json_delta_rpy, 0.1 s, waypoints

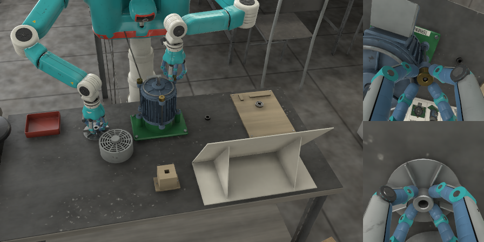R 455 -235 19, 0 -1 -100, 37 93 0, 24, tips 0 -18 124, 18 0 123, 0 18 123, -19 0 124. L 424 82 220, 0 -1 -100, -89 45 -1, 24, tips 0 19 124, 18 0 123, 0 -19 123, -18 0 123. Base. Camera 1606 -150 1118, -71 16 -69, 19 98 4

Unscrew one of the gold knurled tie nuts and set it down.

{"right": {"position": {"x": 0.1, "y": -0.5, "z": -0.7}, "rotation": {"roll": 0.1, "pitch": -0.3, "yaw": 0.6}, "grip": 0.26, "thumb": {"thumb_x": 0.0, "thumb_y": -5.7, "thumb_z": 0.0}, "index": {"index_x": 6.1, "index_y": 0.0, "index_z": -0.1}, "middle": {"middle_x": 0.0, "middle_y": 6.2, "middle_z": -0.1}, "ring": {"ring_x": -6.2, "ring_y": 0.0, "ring_z": -0.1}}, "left": {"position": {"x": -0.7, "y": 0.4, "z": -2.5}, "rotation": {"roll": -0.1, "pitch": 0.3, "yaw": -0.1}, "grip": 0.16, "thumb": {"thumb_x": 0.0, "thumb_y": 0.2, "thumb_z": -1.1}, "index": {"index_x": -4.0, "index_y": 0.0, "index_z": -0.3}, "middle": {"middle_x": 0.0, "middle_y": 6.1, "middle_z": 0.7}, "ring": {"ring_x": 1.2, "ring_y": 0.0, "ring_z": 0.1}}}
